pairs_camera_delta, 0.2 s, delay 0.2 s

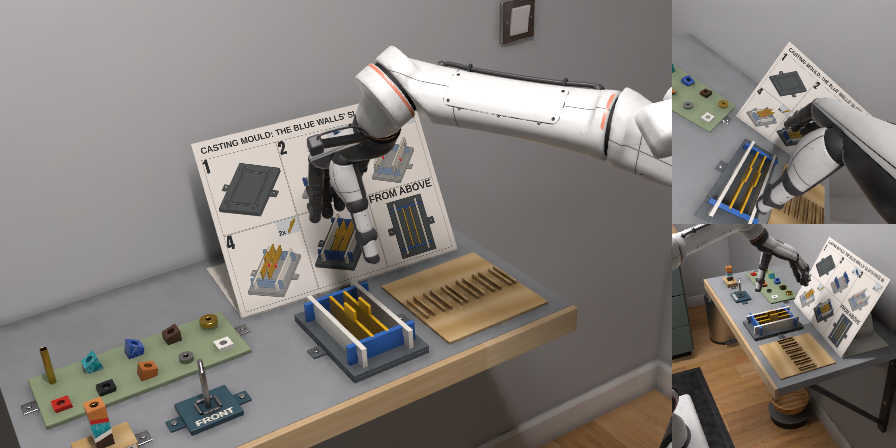R 11 9 1319, 8 88 46, -48 -38 79, 136, tips 22 -15 175, 30 147 177, 6 149 178, -18 150 172, -40 147 146. Camera 803, -8 -88 -47

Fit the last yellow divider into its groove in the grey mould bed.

done
